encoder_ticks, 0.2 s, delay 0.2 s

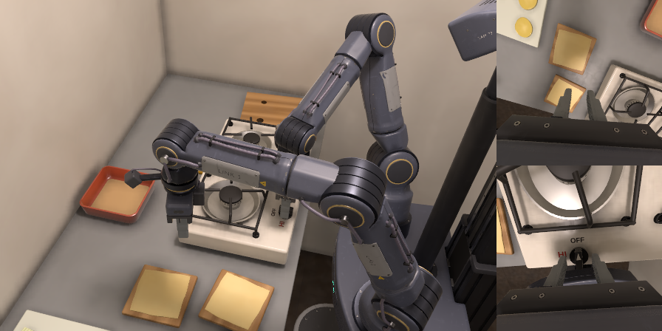R joints -10 20 34 115 -28 66 65, 320 -45 99, 0 0 -100, -9 -100 0, 44. L joints -27 32 -16 64 -11 90 23, 526 152 214, 0 0 -100, 16 -99 0, 26. Torso joints 452. Base. Camera 331 791 1008, 8 -72 -68, -99 -14 3
1933,2274,2437,3354,1732,2798,2785,44,1743,2411,1864,2775,1923,3066,2305,26,452,0,0,2048

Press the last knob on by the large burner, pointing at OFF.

2027,2129,2429,3332,1810,2896,2588,44,1743,2411,1864,2775,1923,3066,2305,26,452,0,0,2048
